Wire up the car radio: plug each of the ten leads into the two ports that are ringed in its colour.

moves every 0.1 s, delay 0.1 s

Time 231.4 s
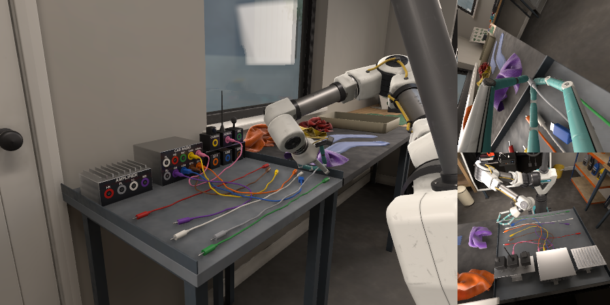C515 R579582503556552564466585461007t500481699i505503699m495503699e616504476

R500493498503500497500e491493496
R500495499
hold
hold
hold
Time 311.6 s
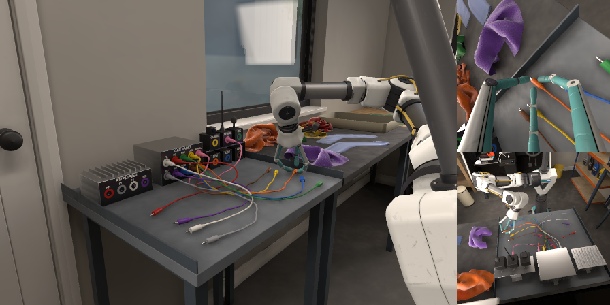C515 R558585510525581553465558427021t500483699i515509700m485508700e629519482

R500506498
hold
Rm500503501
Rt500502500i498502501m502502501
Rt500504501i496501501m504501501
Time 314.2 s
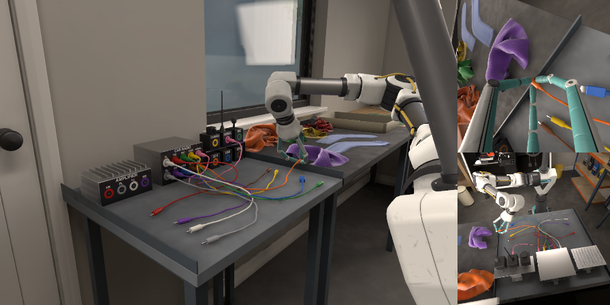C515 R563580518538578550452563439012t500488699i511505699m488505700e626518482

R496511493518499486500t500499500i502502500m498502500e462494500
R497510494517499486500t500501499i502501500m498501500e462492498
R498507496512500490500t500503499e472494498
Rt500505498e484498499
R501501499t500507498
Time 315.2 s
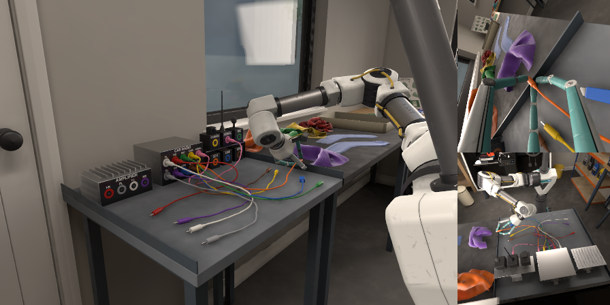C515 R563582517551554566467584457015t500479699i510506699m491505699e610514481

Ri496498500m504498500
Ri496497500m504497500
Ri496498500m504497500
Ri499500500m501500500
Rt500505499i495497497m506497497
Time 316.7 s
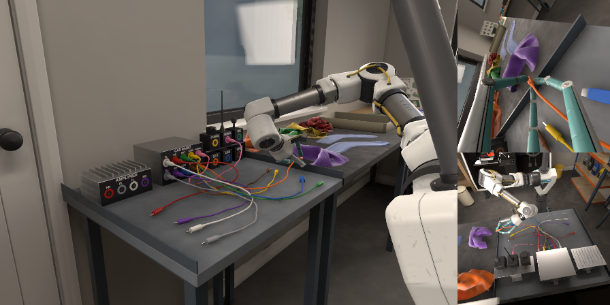C515 R563580517553549569470587461007t500480699i505502699m496502699e606510479

R496493497501492500500t500507499i490495496m510495496
R492486495502485499500t500512497i484492493m516492493
R486479493503479499500t500512496m517491492
R481477492503478499500t500512496i483491492
R476477493503478499500
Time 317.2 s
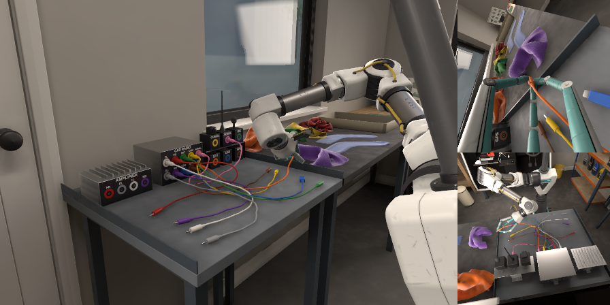C515 R559576517541547579478588459005t500482698i505502699m496502699e609508478

R472477493503478499500m517490492
R470478493503478499500e511501500
R468481493503478499500e512505503
R467484494503478499500e513512507
R466487494503478500500e512513507
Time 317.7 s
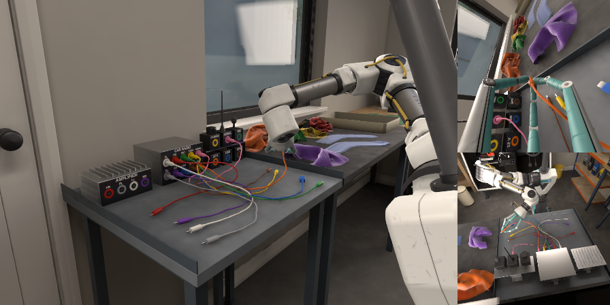C515 R543566515510542590495591458005t500482698i504502699m496502699e615505476

R465490494503478500500e512519510
R465493495503478500500e512520510
R464496496503477500500
R464499496503477501500e516520509
R464503497503477501500e515525510
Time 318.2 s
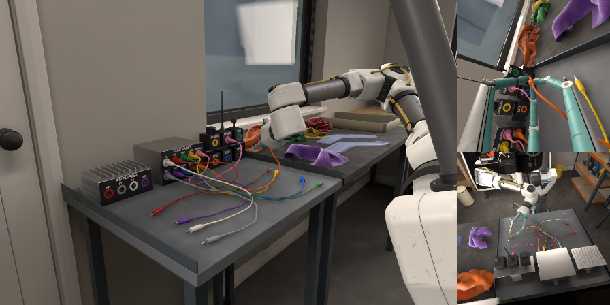C515 R525563514480539590509592462005t500482698i504502699m496502699e620512480

R465507498503478501500e517527511
R466512500503478502500e517526509
R468515500503477502500e519522506
R471521501503477502500
R474525503502477502500
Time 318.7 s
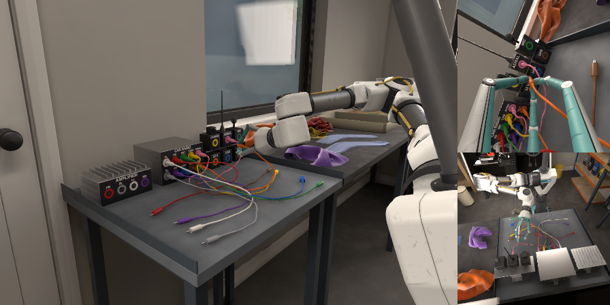C515 R508569513451534580518594471005t500482698i504502699m496502699e626521483

R479528505502477502500
R483527507502478502500
R487526507502483502500
R490524506501489501500
R493516503e500508502
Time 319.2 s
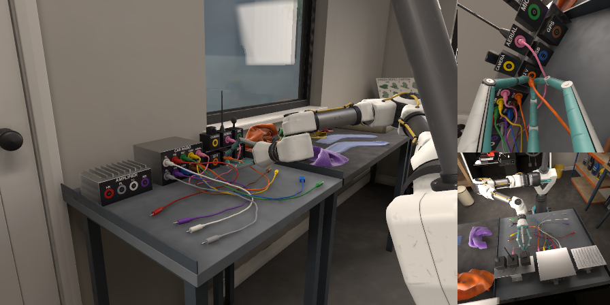C515 R499581515429531564523595479005t500482698i505502699m496502699e635533485

hold
hold
hold
R500499499
R499499500
R494501503500502500500
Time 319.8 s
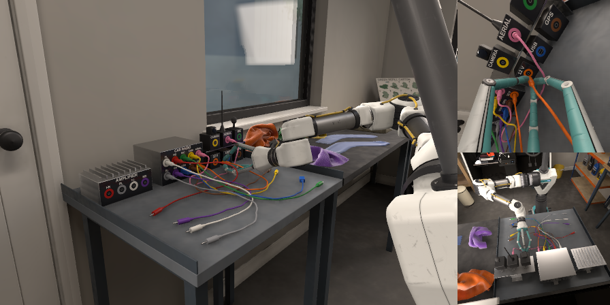C515 R498583516428531563523595479005t500482698i505502699m496502699e635533485

R488503506500503500500
R487504507500503500500
R489502506
R493499505
R494498504t500512496
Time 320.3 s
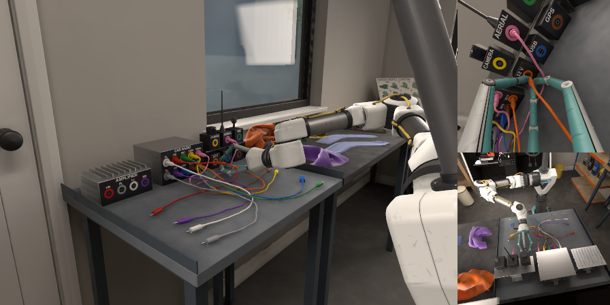C515 R494585519430531565523595479005t500482698i505501699m496502699e629532486

R495499503
R496499503
R496499502e494498500
R496499503t500512497
R496499502
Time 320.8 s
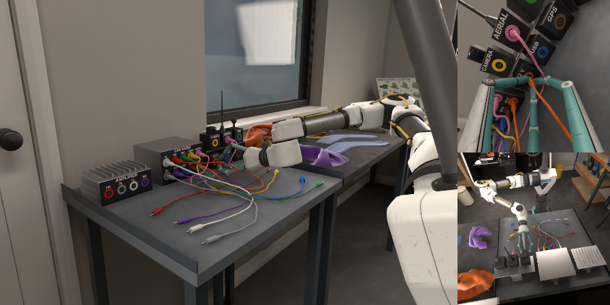C515 R493585520430531565523595479005t500482698i505502699m497502699e627532486

R496500503
hold
hold
hold
R495501503t500517494i475487487m524486487
R494502504t500520493i472485485m527484485
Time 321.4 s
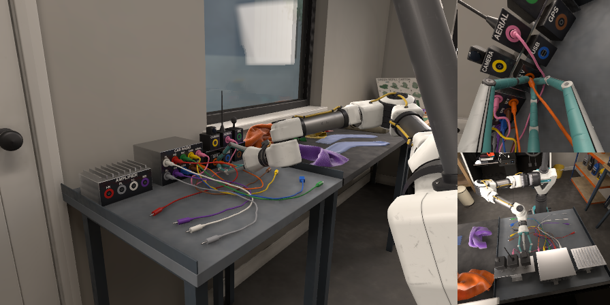C515 R492584521430531565522595479005t500483698i505502699m497502699e627532486

R493502505t500520493m528484484
R492501505i471484485
R491501506
R492502506
hold
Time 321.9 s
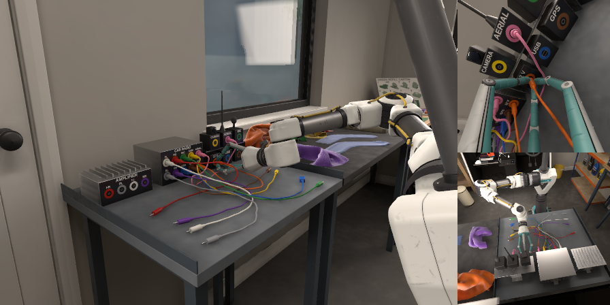C515 R491584521430531565522595479004t500485696i505503699m497504699e625532486

hold
R494502505i471483484
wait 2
R493501506t500522493i466481481m531479481
R492501507t500526490i462478476m536476476
R491501509t500527490i461477475m537476475
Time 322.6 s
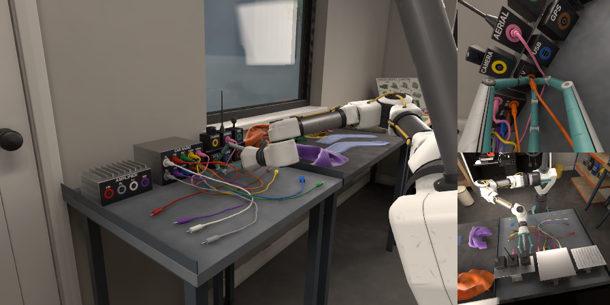C515 R491584522430531565522595479004t500486696i505503699m498504699e625532486

R491501508
Ri460477475m537475475
R493502507
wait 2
R497501503
R500500499
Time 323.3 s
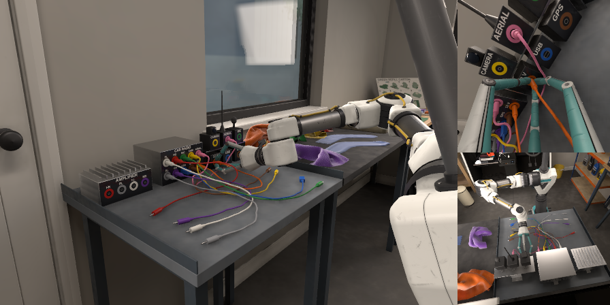C515 R490584523430531565522595479003t500487695i505504699m498505699e624532486

R502499498
R502499497
hold
hold
hold
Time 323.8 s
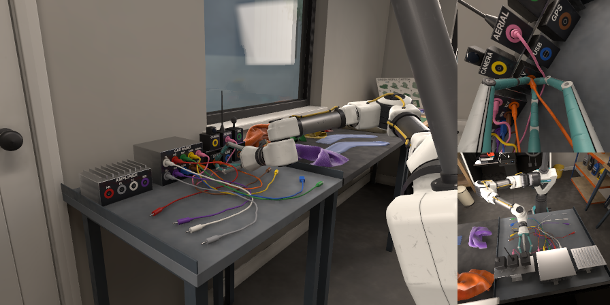C515 R490584522430531565523595479003t500485696i505502699m498504699e625532486

Rt500525491i464480478m533478478
Rt500514497i481490490m516488490
Rt500502502i502502499m495500499
Rt500498503i510506500m488505500
Rt500498503i511506501m487505501
Ri510506501m489504501
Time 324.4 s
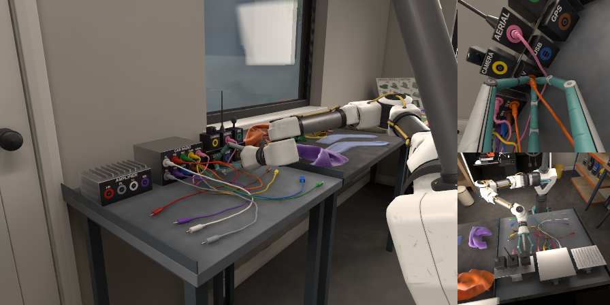C515 R491584522430531565523595479016t500484699i512507699m488508699e626532486

R499497500i507504501m496502501e499498500
R499494500t500498501m498501500e499495499
R499492500
hold
Ri501501500m501499500
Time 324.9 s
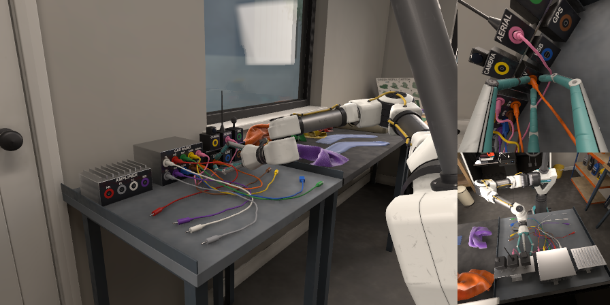C515 R491583522430531565523595479024t500485700i518510700m484509699e626531486

Rt500497501i498499500m502499500
Rt500496501i497498500
Ri497498500
hold
R501491498500502500500t500496501
R505480495499504499500t500495501
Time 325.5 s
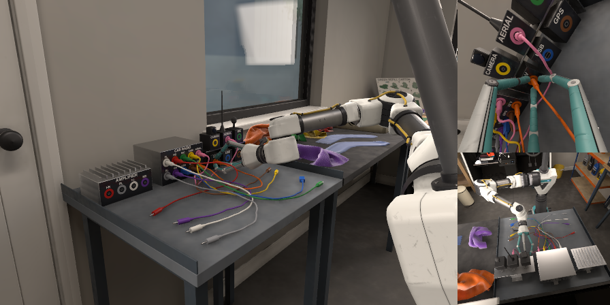C515 R491582522430531565523595478020t500484700i515509700m485508699e626530486

R508470491497508497500
R512467487495513495500t500499500e488476494
R514468485493517493500t500503499e480469492
R516470484491519493500
R519471484491520493500
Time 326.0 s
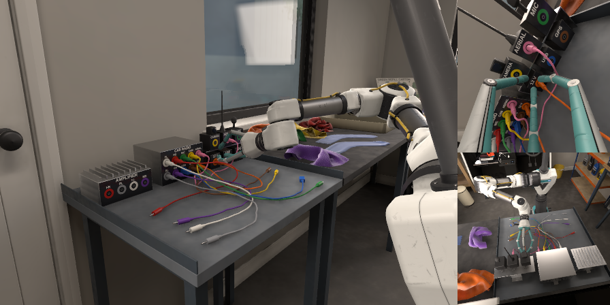C515 R495573519441538572524593471023t500481700i515509700m485508699e623523484

R521473484490520494500
R522476485490520494500e482488496
R524478485490520495500e483492497
R526480485490520496500e487492497
R527482486489520496500e488489495
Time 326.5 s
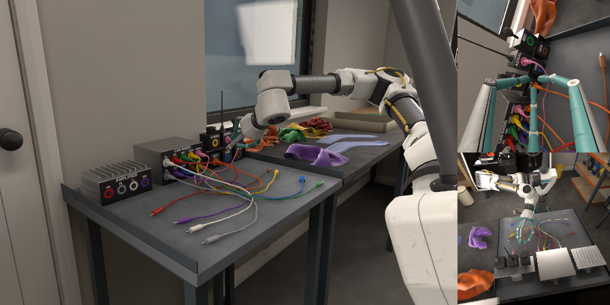C515 R506563513468553578520585451021t500483700i515509700m485508699e615513481

R528484487489519497500e492490495
R529486488489519498500e494491495
R530490489489520498500
R531495490489520499500
R529503493489520499500e500496498
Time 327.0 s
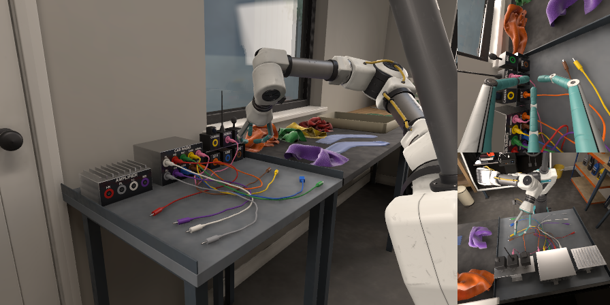C515 R520557508492567574506574433021t500483700i515509700m485508699e612508478

R526512496489520500500
R519521498489520501500
R512529500489519502500
R506537501492515501500
R503541500495509501500
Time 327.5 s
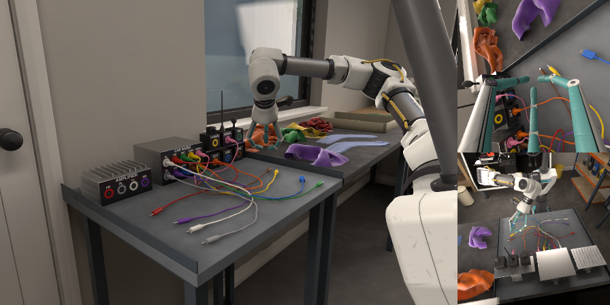C515 R532566506513579559482561423021t500483700i515509700m485508699e610511479

R501534498
R500520498
hold
hold
hold
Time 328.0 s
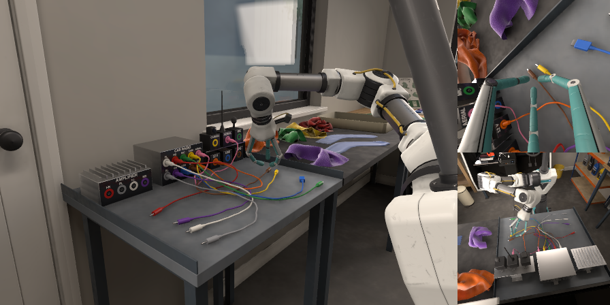C515 R533577506516581556477559422021t500483700i515509700m485508699e609514481

R501499501500501500500
R503501510500506500500
R505505520500513500500
R505510525500518500500e487506502
R505514522501519500500
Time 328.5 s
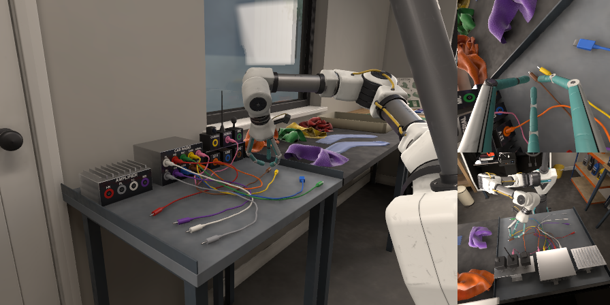C515 R534579511523581553468558425021t500483700i515509700m485508699e607516482

R503514513501513500500
R502514505
R501513501
R500511499
R500508499
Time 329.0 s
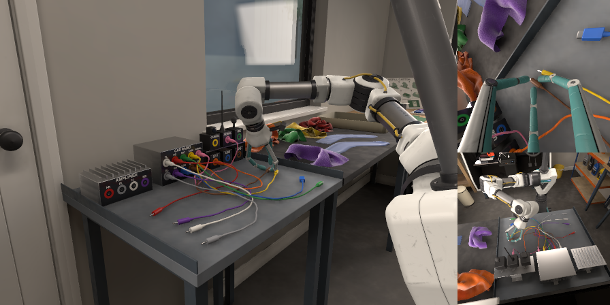C515 R536586515529581551460559430021t500483700i515508699m485508699e604518482

R500505499
hold
Ri500504501m499503501
Rt500503500i498503501m501502501
Rt500505500i496501501m503501501
Rt500505500
